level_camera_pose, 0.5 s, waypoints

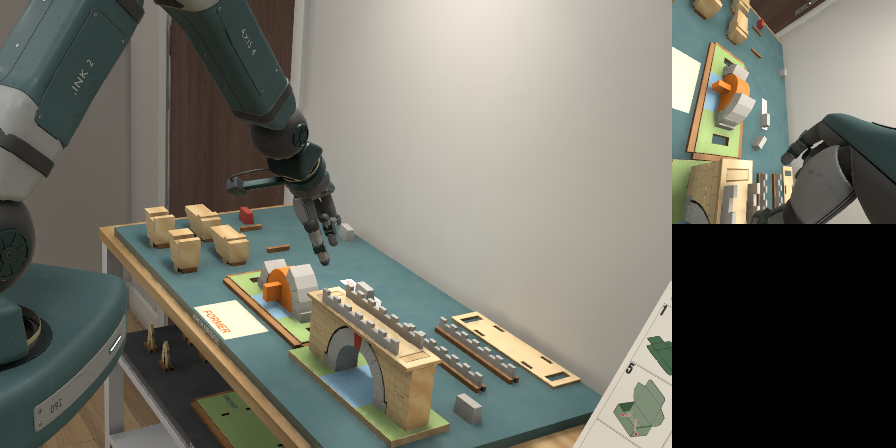R 25 514 1295, 34 94 -6, 18 0 98, 38, tips 15 10 124, 15 83 125, 7 43 74. Base. Camera 732, 2 35 94, 100 -7 0
R506628574534594494518500598038t500500500i500500500m500500500 B500500500

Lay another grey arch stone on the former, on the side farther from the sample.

R507629574534594494518499598038i500501501 B500500515
